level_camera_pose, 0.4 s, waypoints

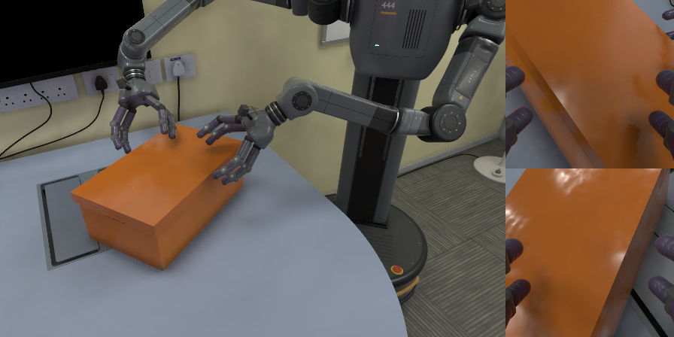R -305 537 956, 22 64 -74, -94 33 1, 122, tips 22 -70 176, 22 70 176, -22 69 176, -22 -71 176. L -101 538 863, -81 57 -13, -36 -31 88, 121, tips 22 70 176, 22 -70 176, -22 -68 177, -22 71 176. Camera 716, 0 56 83, 100 0 0
R424634489522564426406533501122t500500500i500500500m500500500r500500500 L475634466419557487464469588121t500500500i500500500m500500500r500500500

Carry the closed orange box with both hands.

R424642484545562436421561503122m500501500 L469643460421562504456439566122m500498499
